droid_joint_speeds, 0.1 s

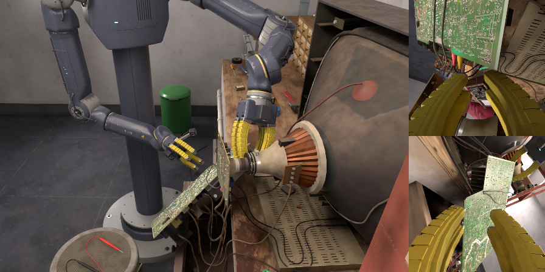R joints -3 1 -47 82 -103 -49 -113, 490 57 4, 98 16 13, -4 -49 87, 36. L joints 71 26 -76 76 -130 67 -157, 782 74 186, 41 -38 -83, 21 92 -32, 23. Camera 1323 -325 685, -75 38 -54, 45 89 0

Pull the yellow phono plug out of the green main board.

[0.00, -0.04, 0.03, -0.03, 0.01, -0.03, -0.06, 0.68, 0.00, -0.01, 0.00, -0.01, 0.00, 0.00, 0.00, 0.81]
